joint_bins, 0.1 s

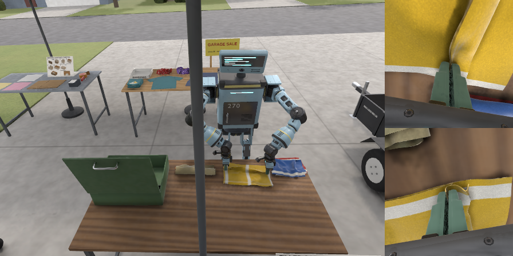R joints 91 24 -120 89 -97 57 -16, 433 -132 21, 0 1 -100, -100 8 1, 2. L joints 91 24 -121 80 -92 56 -37, 476 166 21, 0 1 -100, -99 10 0, 2. Torso joints 515. Base. Camera 1723 -274 1265, -83 -6 -56, -4 100 -5

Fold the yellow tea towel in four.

127 128 128 127 128 128 128 0 127 128 128 127 128 127 128 0 128 128 128 128
